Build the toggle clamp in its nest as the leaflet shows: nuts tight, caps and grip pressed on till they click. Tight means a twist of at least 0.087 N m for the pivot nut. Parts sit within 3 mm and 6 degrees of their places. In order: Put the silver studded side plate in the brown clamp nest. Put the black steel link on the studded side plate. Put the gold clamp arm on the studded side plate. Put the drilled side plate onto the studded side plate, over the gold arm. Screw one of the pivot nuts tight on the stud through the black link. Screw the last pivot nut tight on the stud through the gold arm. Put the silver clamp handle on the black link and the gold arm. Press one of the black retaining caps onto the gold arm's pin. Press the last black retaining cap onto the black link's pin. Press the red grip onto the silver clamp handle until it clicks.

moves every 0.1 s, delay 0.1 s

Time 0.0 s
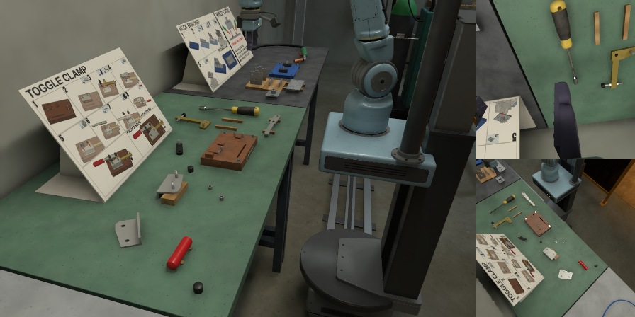C529 R510570565500600499471499404072e576485533

hold
B500501503
B500503512
B500506525
B500509538
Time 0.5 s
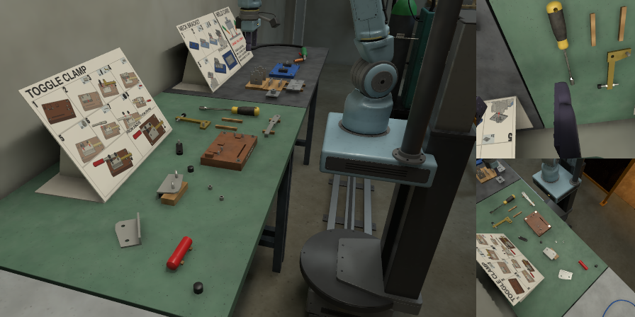C529 R509570561500600499473499404072e576485532

B501512548
B501514558
B501515566
B503516572
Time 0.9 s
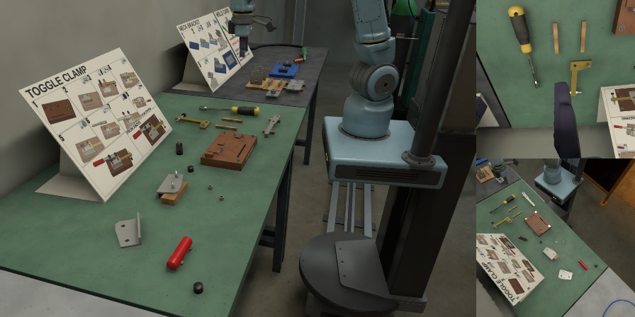C529 R503571538500600499489499401072e574485521

B504517575
B504517577
B505516576
B506514573
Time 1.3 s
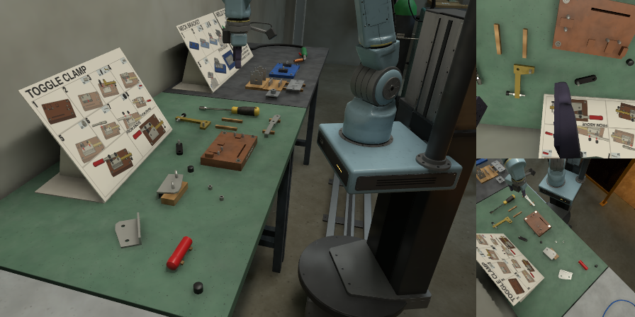C529 R500570504500600500512500401072e573485504

B506513569
B506511562
B506509553
B504507543
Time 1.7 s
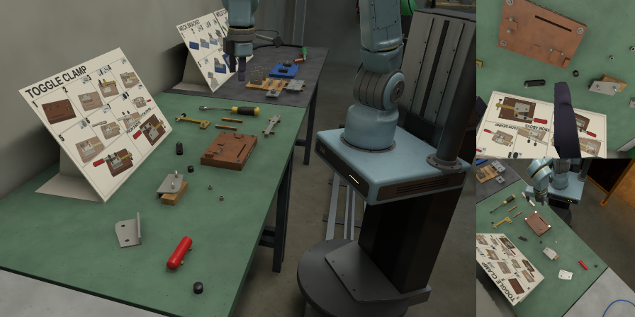C529 R502570476500600500531500405072e575485489

B503505532
B502502519
hold
hold
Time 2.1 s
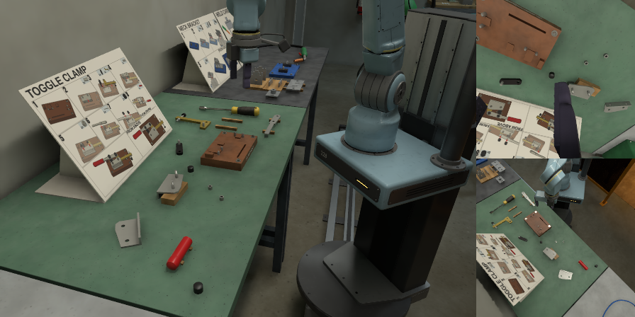C529 R505570464500600499539500408072e576485483

hold
hold
hold
R495504497500501500500
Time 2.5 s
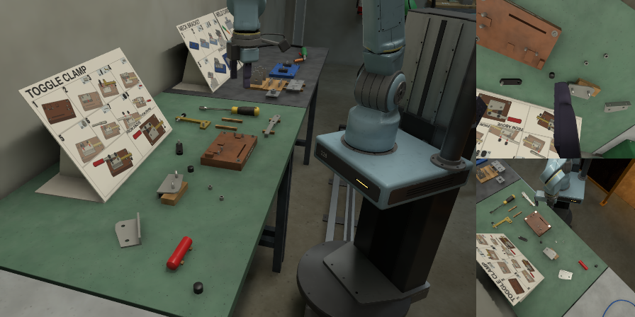C529 R505570465500600499539499408072e576485483

R489510492500502500500
R480518485500504500500
R472524480500506500500
R467528477500508500500
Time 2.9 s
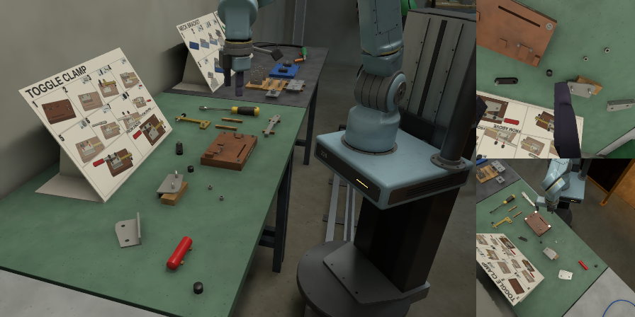C529 R499576460500600499534499406072e571488478

R466530476500509500500
R466530476500510500500
R466530476500511501500
R466530476500511501500
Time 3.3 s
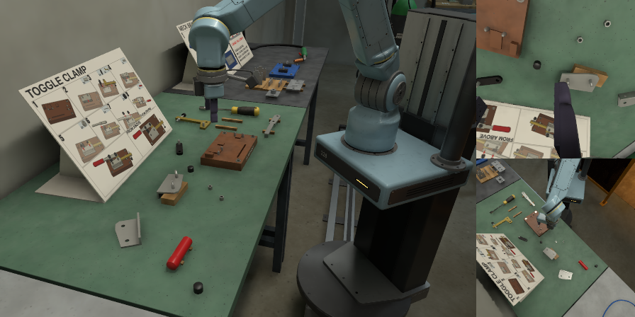C529 R482590448500600500519500402072e552502463

R466530475500511500500
R466530476500511500500
R467529477500510501500
R471527480500507501500
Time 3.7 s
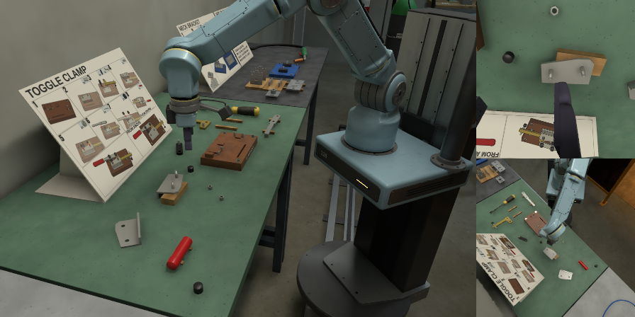C529 R469601439500600500505500400072e542513455

R478524484500505500500
R486517490
R493511495499502501500
R497505498
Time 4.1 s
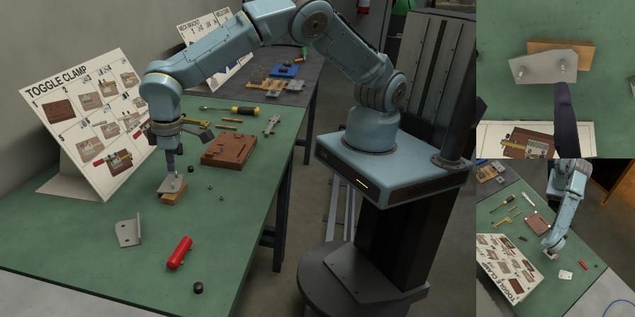C529 R461610433501600501499501400072e533526450

hold
hold
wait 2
R500504497500500499500
R501508495500500498500
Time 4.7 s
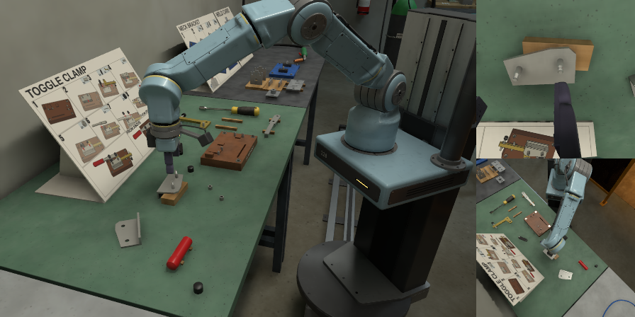C529 R461611432500600500498500400072e532527450

R501515493499500496500
R501520493499500496500e493516494
R501521496
R502516498
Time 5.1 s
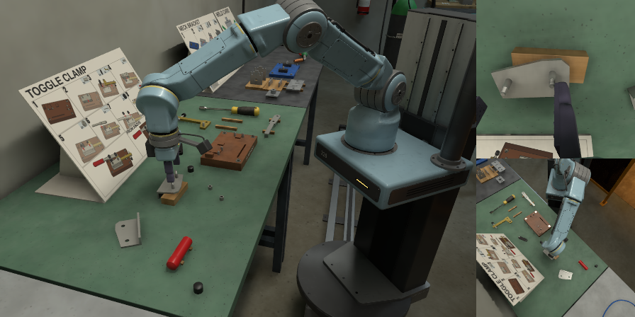C529 R461617430504600499498499400072e530532448

R501508501
R500505502
hold
hold
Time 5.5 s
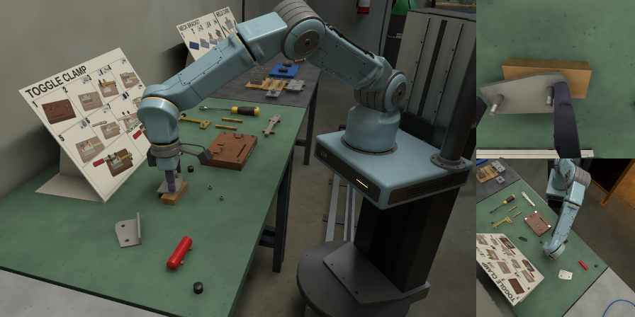C529 R461622430505600499498499400072e529534447

R500500500500500500460
R500500500500500500460
R500500500500500500460
R500500500500500500460
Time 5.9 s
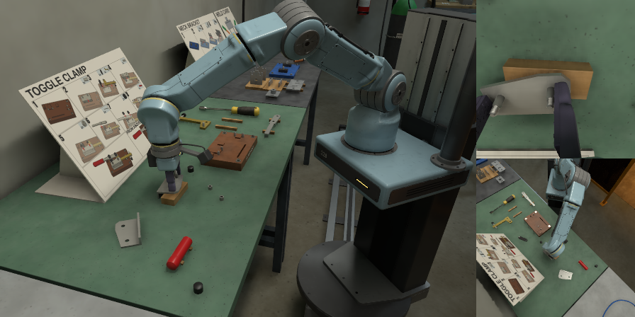C529 R461622430505600499498499400059e529534447

R500500500500500500490
R500500500500500500490
R500500500500500500490
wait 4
R499492500
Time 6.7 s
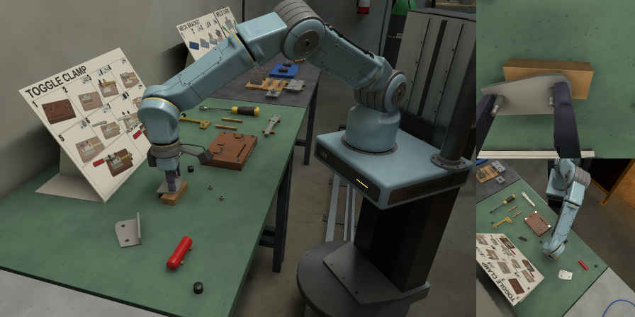C529 R461622430505600499498499400057e529534447

R500483501500498500500
R502470506500489500500
R506463511500477500500
R511467521500468500500
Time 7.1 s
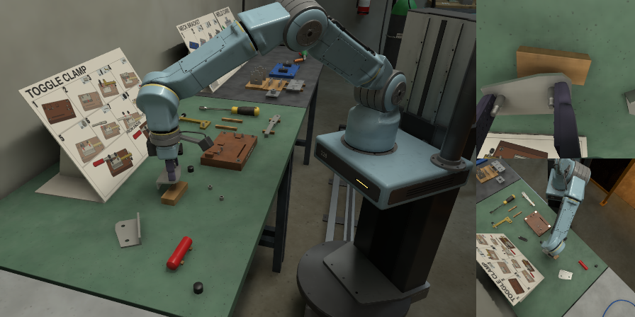C529 R462613431505600499510499400057e530530449

R516478529500462501500
R519489533500459501500
R519495532500457500500
R518498531500456500500
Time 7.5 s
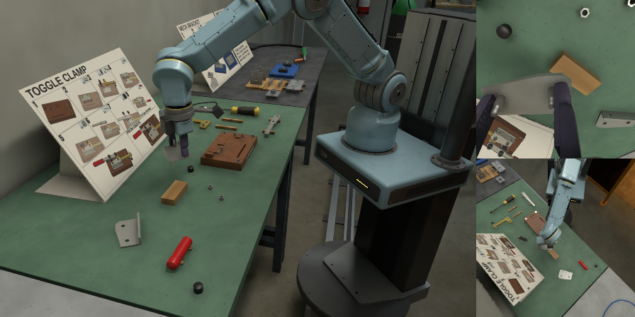C529 R469605444503600501563499422057e535516460

R517499531500456500500
R518499529499456500500
R517499528499456500500
R516499528499457501500e509485526
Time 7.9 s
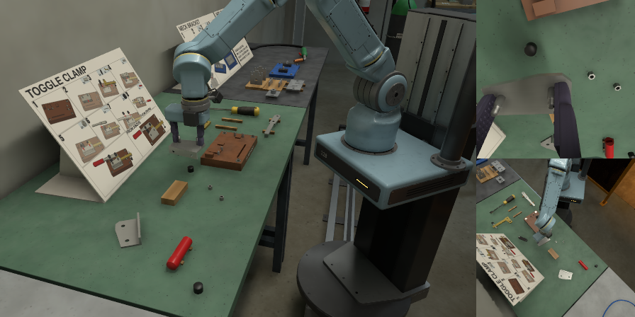C529 R476605457502600503598499478057e538507473

R517499529499457500500e510486526
R518499529499456500500
R517499530499456500500
R518499531499456500500
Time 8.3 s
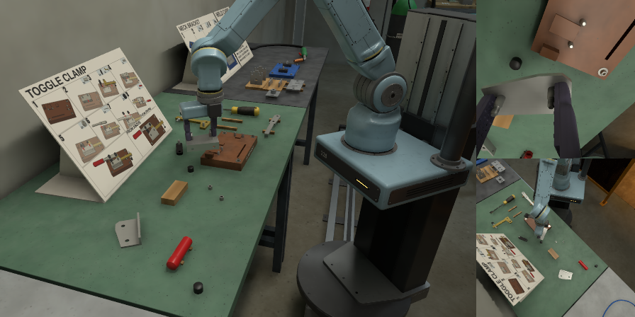C529 R483605470500600502590500543057e542501485

R519500532499457499500
R520502533499459499500
R519506532499461499500
R516514527499467499500
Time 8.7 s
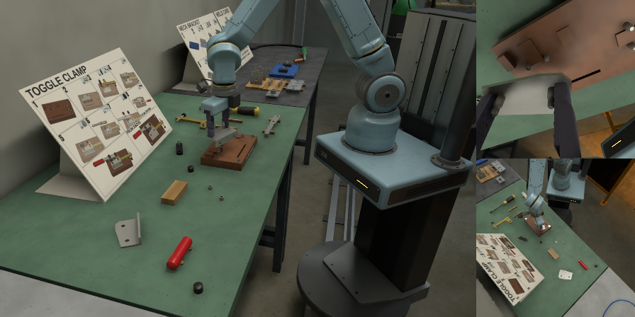C529 R492606484499600501547500588057e546497498

R512519520499475499500
R507518511500484500500
R503512505500492500500e492506510
R501506501500496500500
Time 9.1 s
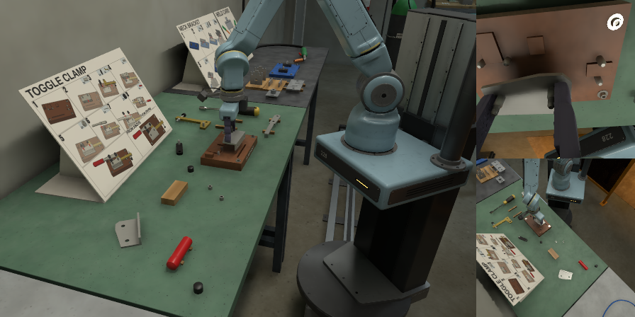C529 R496613491500600501515500599057e544498506

hold
hold
hold
hold
R500500498499500499500
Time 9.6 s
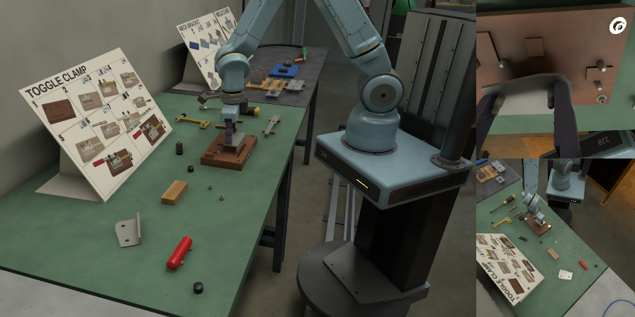C529 R496614492500600500513500599057e543499508

R500501496
R500502495499500499500e497503506
R501502495e497503508
R501501496497500500500e498502507
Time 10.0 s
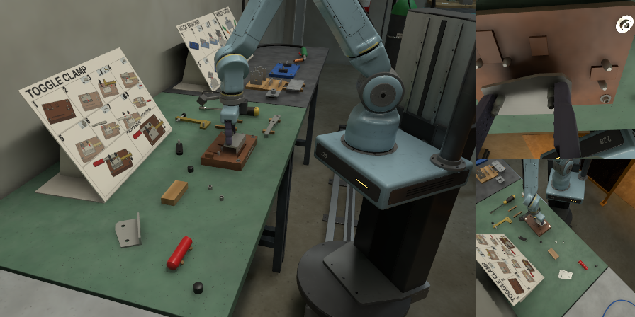C529 R496615490501600500513500599057e542500509

R501501496496500500500e499501506
R500502498e498502504
R500504499499500500500
R500503499
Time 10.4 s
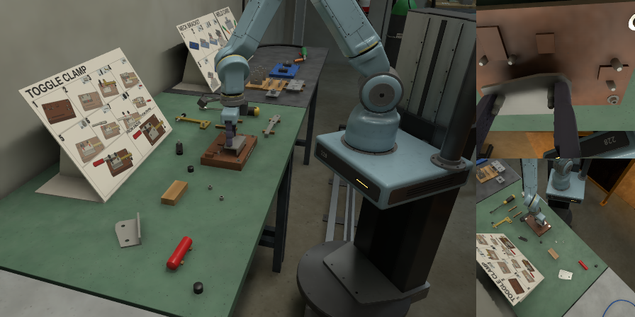C529 R496616489501600496513504599057e541501511

R500502500
R500502501
hold
R500501500
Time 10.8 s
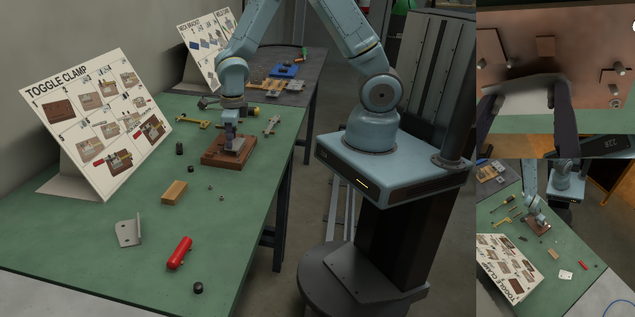C529 R496617489501600496513504599057e540501511

R500502500
R500503500
R500504500501500500500
R500504500502500499500
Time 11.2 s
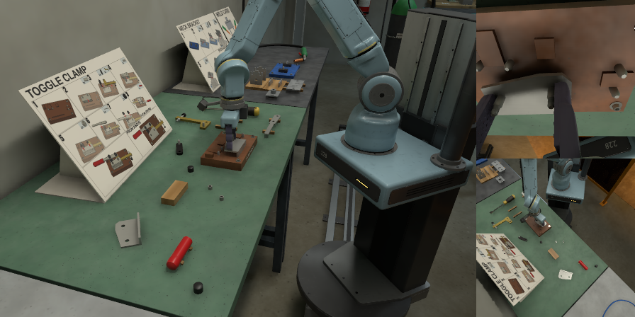C529 R496618489501600496513504599057e539502511

R500504499
R500504499
R500504500
R500503500
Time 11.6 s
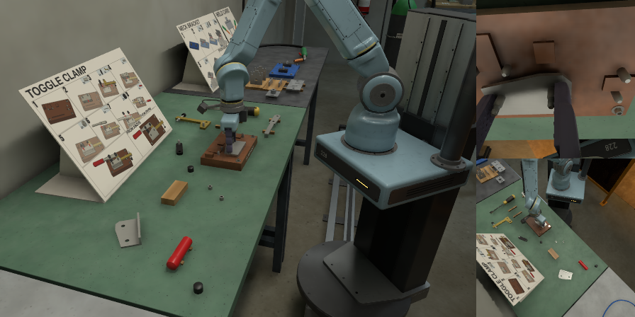C529 R496620488502600498513502599057e538503509

hold
hold
hold
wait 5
R500500500500500500514
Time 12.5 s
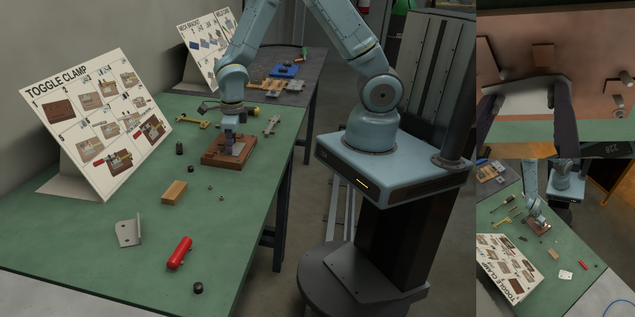C529 R496621488502600498513502599057e537503509

R500500500500500500507
hold
hold
hold
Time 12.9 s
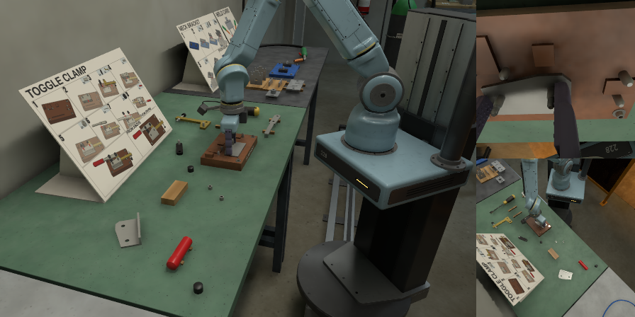C529 R496621489502600498513502599065e537503509

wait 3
R500499501
R500496502
R500490502
R498484501501502500495
R489477500501511502500
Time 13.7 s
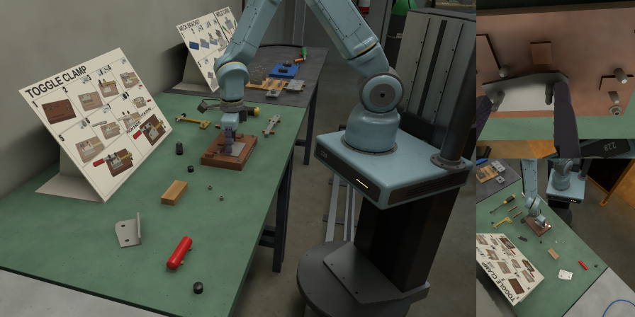C529 R496619489502600498513502599065e539502510

R478474501501521503483
R468481503502530504500
R462491504503536505482
R460498504504539505500
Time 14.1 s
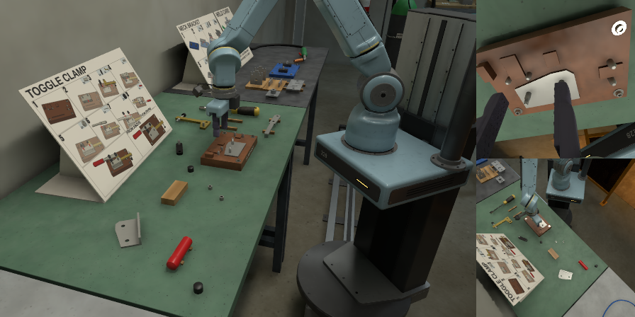C529 R488609490497600500541501591047e542500507

R460500505505540504490
R461503505506540503500
R462506504506538503500
R468513504505531502500
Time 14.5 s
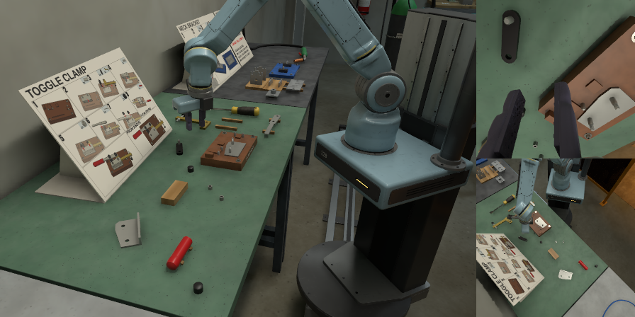C529 R470609491494599509585500553031e534506498

R476518503505524501500
R486517502503516501500
R494512500502508501500
R499507502
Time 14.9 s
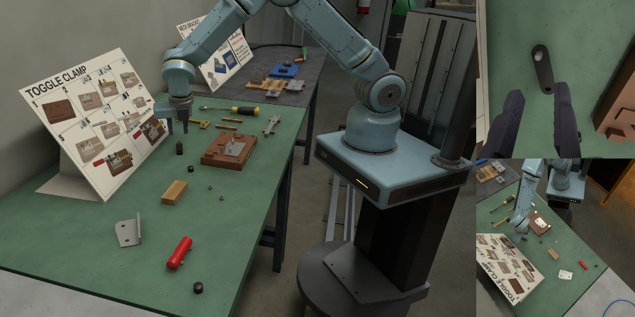C529 R460615492497599517598500518031e525515491

hold
hold
hold
R500504496
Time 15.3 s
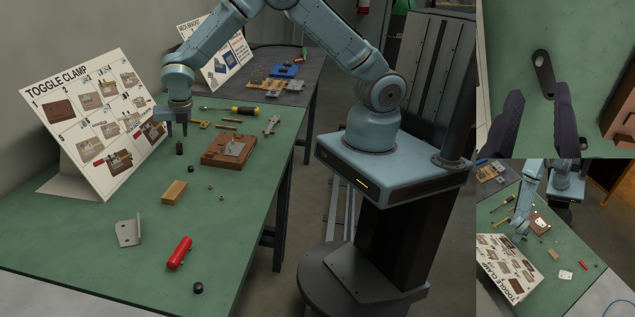C529 R459617493497598518599500516031e524516490

R500508493499500500500
R500515491499500499500
R500520492499499499500
R500520494
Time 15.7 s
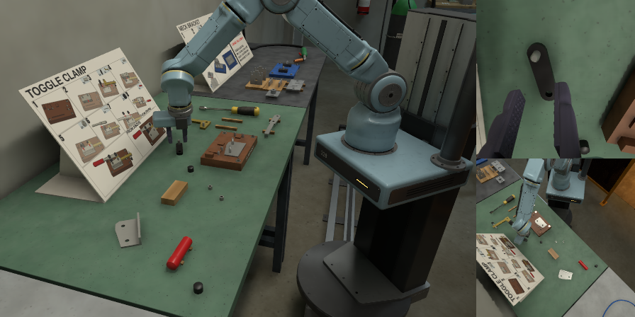C529 R459621490498599517599499516031e522518489

R500517498
R499510500
R498505500
hold
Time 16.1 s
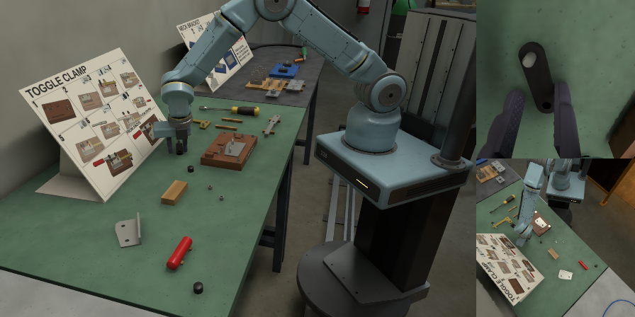C529 R459628489498599516599499517031e519523488

hold
R500500500500500500469
hold
hold
hold
